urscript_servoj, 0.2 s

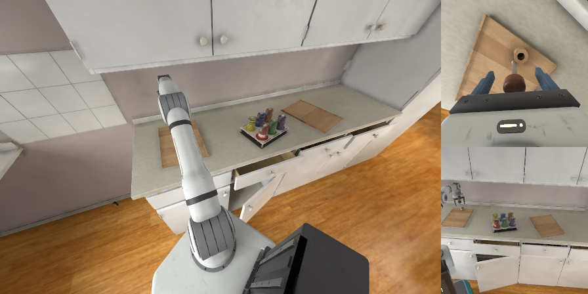R joints 33 57 47 0 77 -35, 664 -394 107, -1 0 -100, 4 -100 0, 90. Torso joints 507. Base. Head -55 46. Camera -30 84 655, 40 -57 -72, -82 -57 0
servoj([0.5771, 0.9863, 0.8238, -0.0026, 1.3396, -0.6132])
rq_move(47)
set_torso([0.507])
set_base([0.000, 0.000, 0.0000])
set_head([-0.9596, 0.8031])

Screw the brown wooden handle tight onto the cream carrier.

servoj([0.5769, 0.9872, 0.8207, -0.0027, 1.3421, -0.6130])
rq_move(140)
set_base([0.000, 0.000, 0.0001])
